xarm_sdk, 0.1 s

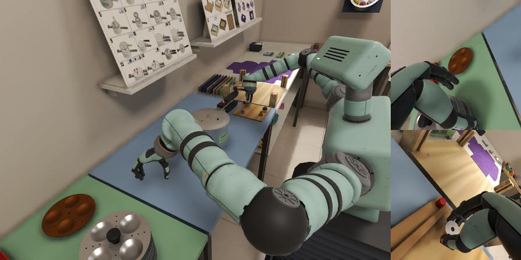R 554 -491 38, 0 1 -100, 12 -99 -1, 20, tips 13 22 104, 20 53 105, 5 55 104. L 542 384 218, 0 1 -100, -91 -41 0, 59, tips 12 -4 104, 18 -75 105, 3 -76 105. Base. Camera 180 709 685, 45 -70 -56, -86 -51 -5
right.set_servo_cartesian([554.0, -490.7, 38.5, -179.7, 0.0, 6.8])
right.set_gripper_position(207)
right.move_thumb(12.8, 21.5, 104.2)
right.move_index(19.7, 52.6, 105.2)
right.move_middle(5.4, 55.0, 104.3)
left.set_servo_cartesian([542.2, 383.5, 218.0, -179.8, 0.3, -65.6])
left.set_gripper_position(625)
left.move_thumb(12.5, -3.7, 104.1)
left.move_index(18.0, -75.5, 105.3)
left.move_middle(3.3, -75.6, 105.0)
base.move(0.0, 0.0, 0.0)

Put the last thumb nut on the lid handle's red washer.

right.set_servo_cartesian([552.7, -490.9, 57.9, -179.7, 0.1, 6.8])
right.set_gripper_position(52)
right.move_thumb(13.7, 30.1, 102.2)
right.move_index(18.9, 47.9, 103.8)
right.move_middle(5.3, 52.8, 103.8)
left.set_servo_cartesian([541.9, 383.7, 217.6, -179.8, 0.2, -65.6])
left.set_gripper_position(626)
left.move_thumb(12.4, -3.4, 104.1)
left.move_index(17.9, -75.6, 105.3)
left.move_middle(3.3, -75.8, 105.0)
base.move(-0.1, -0.1, 0.0)
